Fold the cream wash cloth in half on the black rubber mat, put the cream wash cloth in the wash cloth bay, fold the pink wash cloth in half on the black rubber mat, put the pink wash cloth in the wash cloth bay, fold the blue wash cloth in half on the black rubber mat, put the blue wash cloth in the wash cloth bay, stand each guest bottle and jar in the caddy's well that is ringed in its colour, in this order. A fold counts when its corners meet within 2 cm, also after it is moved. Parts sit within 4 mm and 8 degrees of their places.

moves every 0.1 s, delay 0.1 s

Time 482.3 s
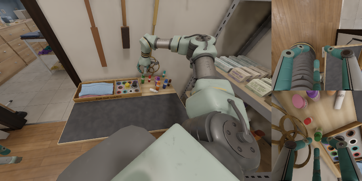C546 R516606405498599516420508440030t500477647i520512647m480511646e571539350 L386600260489598514442482580048t500532647i527484647m472484647e367529188 E464546

R502504501
R502506501
R501508500
R501509499
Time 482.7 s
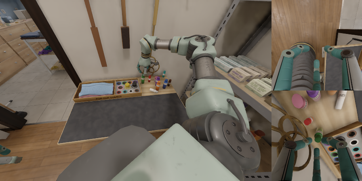C546 R517608406498599516420508440030t500477647i520512647m480511646e571540350 L386600260489598514442482580048t500532647i527484647m472484647e367529188 E464546

R501511499
R501512499
R500512499
R500511499
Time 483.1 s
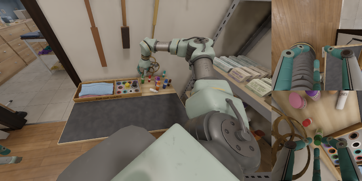C546 R517612406498599516420508440030t500477647i520512647m480511646e571542351 L386600260489598514442482580048t500532647i527484647m472484647e367529188 E464546

R500509499
R500505499
hold
hold
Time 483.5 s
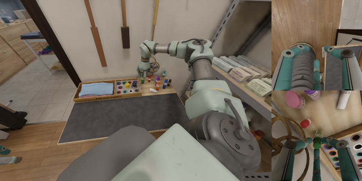C545 R515610410498599516421508440030t500477647i520512647m480511646e570539356 L386596264489598514442482579048t500532647i527484647m472484647e367524191 E464546

Rt500505500i496498500m503498500
Rt500506500i495497500m504498500
Rt500506500m504498500
Rt500506500i495497500m504498500
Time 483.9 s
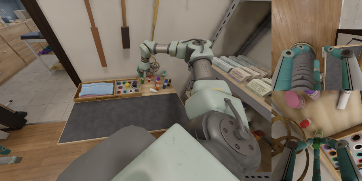C546 R517615406498599516420508440022t500482647i516510647m483510646e571543351 L386600260489598514442482580048t500532647i527484647m472484647e367529188 E464546

Rt500504499i500500499m504498500
Rt500500499m502499500
Rt500504498i494496497m504497498
Rt500507497i490494496m507495496
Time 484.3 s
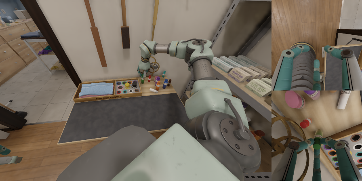C546 R517615406498599516420508440019t500483647i516509646m485509647e571543351 L386600260489598514442482580048t500532647i527484647m472484647e367529188 E464546

Ri492495497m506496496
Ri492495496m507496496
Ri492494496
hold
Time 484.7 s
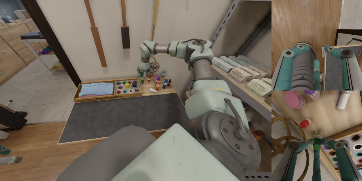C546 R517615406498599516420508440017t500484647i515509647m485508646e571543351 L386600260489598514442482580048t500532647i527484647m472484647e367529188 E464546

hold
R501495499
R501490499
R501485499
R500481499
R499477499
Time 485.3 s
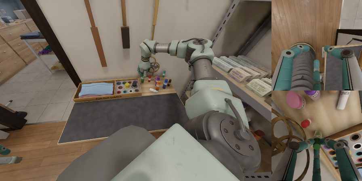C545 R515608410498599516421508439017t500484647i515509647m485508646e570537356 L386596264489598514442482579048t500532647i527484647m472484647e367524191 E464546

R497475498t500507497i492493495m508496496
R491476497t500508497i491493495m509495496
R484479495t500509496i489492494m510495495
R477485494
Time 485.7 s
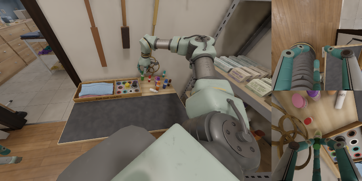C545 R514601410498599516421508439017t500485647i515509647m485508646e569534356 L386596264489598514442482579048t500532647i527484647m472484647e367524191 E464546

R472491493m510494495
R468495492
R467498492
R466498491
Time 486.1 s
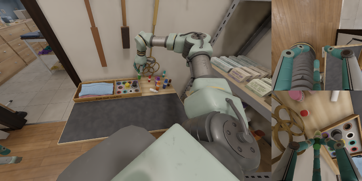C546 R507603403498599516420508440017t500485647i515509647m485508646e563537352 L386600260489598514442482580048t500532647i527484647m472484647e367529188 E464546

R466498491
R466498491
R466498492
R467499492
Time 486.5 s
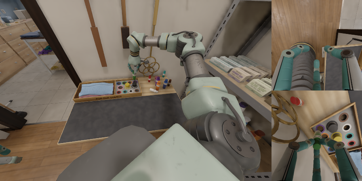C545 R494598406498599516421508439017t500485647i515509647m485508646e554532359 L386596264489598514442482579048t500532647i527484647m472484647e367524191 E464546

R468498492
R469498492i489491493
R470498492
R472500493
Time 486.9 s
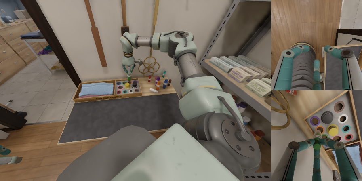C545 R484598404498599516421508440017t500485647i515509647m485508646e546532359 L386596264489598514442482579048t500532647i527484647m472484647e367524191 E464546

R475501493
R480505495
R485509496
R491511497
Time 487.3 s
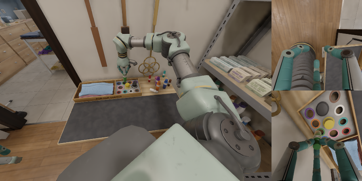C545 R476599402498599515421508439017t500485647i515509647m485508646e539533360 L386596264489598514442482579048t500532647i527484647m472484647e367524191 E464546

R496511498
R499508499
hold
hold
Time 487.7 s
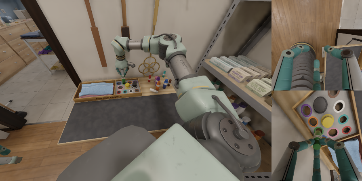C545 R475603401498599516421508440017t500485647i515509647m485508646e538535360 L386596264489598514442482579048t500532647i527484647m472484647e367524191 E464546

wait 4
R502499499
hold
hold
hold
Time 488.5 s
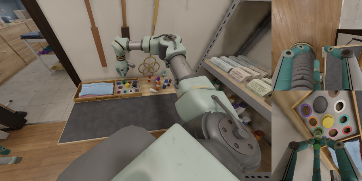C545 R475603401498599516421508439017t500485647i515509647m485508646e538535360 L386596264489598514442482579048t500532647i527484647m472484647e367524191 E464546

hold
R502498499t500508497i488490493m509494496
R502498499499500500500
R502498499498500500500
R502499498497500499500
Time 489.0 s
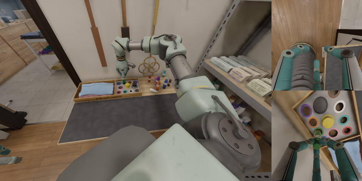C545 R475603401498599515421507439016t500484647i514508646m485508646e538535360 L386596264489598514442482579048t500532647i527484647m472484647e367524191 E464546

R502499498497500499500
R503499498497500499500
hold
R503499499498500499500
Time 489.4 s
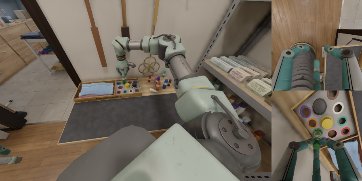C545 R475603401499599512421506439016t500484647i514508646m485507646e538535360 L386596264489598514442482579048t500532647i527484647m472484647e367524191 E464546

hold
hold
R501498499
hold
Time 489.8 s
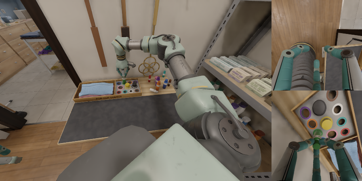C545 R476603401500599510421506439016t500484647i514508646m485507646e537535360 L386596264489598514442482579048t500532647i527484647m472484647e367524191 E464546

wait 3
R500499499
hold
R500500499
R501501499
R501502499
R501503499
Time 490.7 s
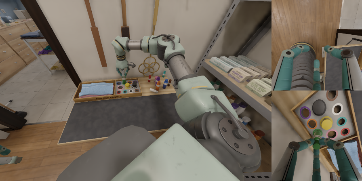C545 R476604401500599511421506439016t500484647i514508646m485507646e537535360 L386596264489598514442482579048t500532647i527484647m472484647e367524191 E464546

R501504499
R501505499
R501506499
R501506499t499509496i489492494
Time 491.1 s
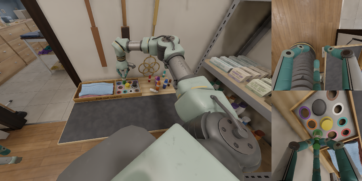C545 R476606401500599511421506439016t500484647i514508646m485507646e537537360 L386596264489598514442482579048t500532647i527484647m472484647e367524191 E464546

R501506499
R501505499
R501504499
R501503499
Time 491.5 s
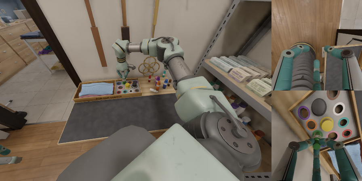C545 R476608401500599511421506439016t500484647i514508646m485507646e537538360 L386596264489598514442482579048t500532647i527484647m472484647e367524191 E464546

R501502499
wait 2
Rt499507497i492494495m507496496
Rt500502499i497498499m503499499
Rt500499500i501500500m499500500
Rt500498500i502501500m498501500
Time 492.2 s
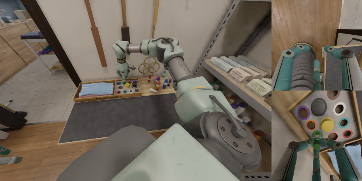C546 R477613397500599511421506440019t500483647i515508647m484508647e538543355 L386600260489598514442482580048t500532647i527484647m472484647e367529188 E464546

Rt500497500i503502500m497502500
Rt500496500i504502500m496502500
Rt500495499i504502500m496503500
Ri503502500m498502500
hold
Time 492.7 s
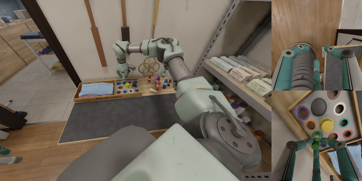C545 R476609401500599510421506439028t500478647i518510647m480510646e537538360 L386596264489598514442482579048t500532647i527484647m472484647e367524191 E464546

hold
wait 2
R501494500
R501489500
R501482499
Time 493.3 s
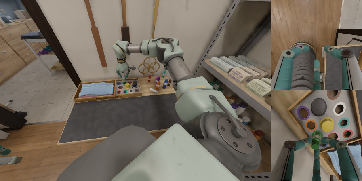C545 R476608401500599511421506439030t500477646i520511647m480511646e537538360 L386596264489598514442482579048t500532647i527484647m472484647e367524191 E464546

R502479499
R508479498
R516482498e512487498
R525487497499500500500
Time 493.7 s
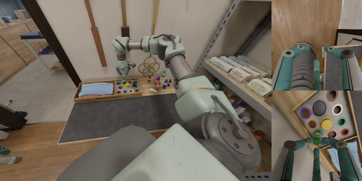C545 R477602401500599511421506439030t500477646i520511647m480511646e539534360 L386596264489598514442482579048t500532647i527484647m472484647e367524191 E464546

R531492497
R535496496498500500500
R537498496
R539499496498500500500
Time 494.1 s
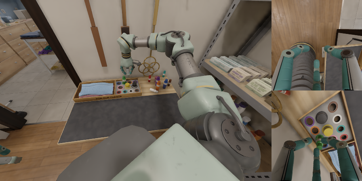C546 R486602390500600509421505439030t500477646i520511647m480511646e547534349 L385597254489598514442482579048t500532647i527484647m472484647e366526181 E464546

R541499496
R543499495498500500500
R544499495
R545499495
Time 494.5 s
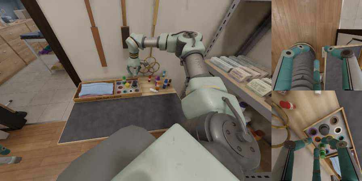C545 R500600399500600507421504439030t500477646i520511647m480511646e560532358 L386595264489598514442482579048t500532647i527484647m472484647e367524191 E464546

R546499496498500500500
R546499495
R546499495498500500500
R546498495
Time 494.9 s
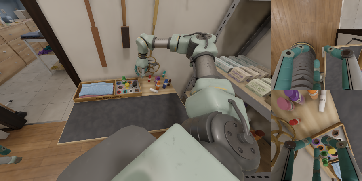C546 R516605393499600506421503439030t500477646i520511647m480511646e573538349 L386600260489598514442482580048t500532647i527484647m472484647e367529188 E464546

R546499495498500500500
R546499495
R545499496498500500500
R544499495
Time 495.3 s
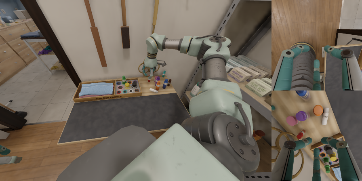C546 R530605392499600504420502439030t500477646i520511647m480511646e585539344 L386600260489598514442482580048t500532647i527484647m472484647e367529188 E464546

R542498495498500499500
R541498495
R540498496
R538499496499500500500
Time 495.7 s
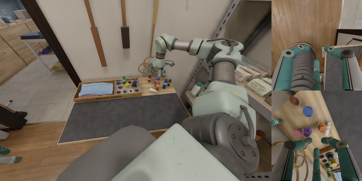C546 R543605391500600503421501439030t500477646i520511647m480511646e593541339 L386600260489598514442482580048t500532647i527484647m472484647e366529188 E464546

R536499496
R533499496499500500500
R531499496
R528499497499500500500
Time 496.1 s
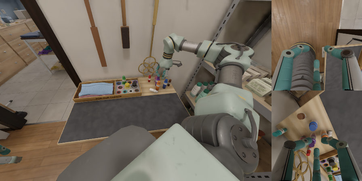C546 R554605390500600501421500439030t500477646i520511647m480511646e600544335 L386600260489598514442482580048t500532647i527484647m472484647e366529188 E464546

R524499497
R519500497499500500500
R514502497
R508502498
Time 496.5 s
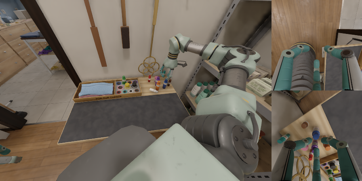C546 R560605389499600500421500439030t500477646i520511647m480511646e603546332 L386600261489598514442482580048t500532647i527484647m472484647e366529188 E464546

hold
R501500499
hold
hold
hold
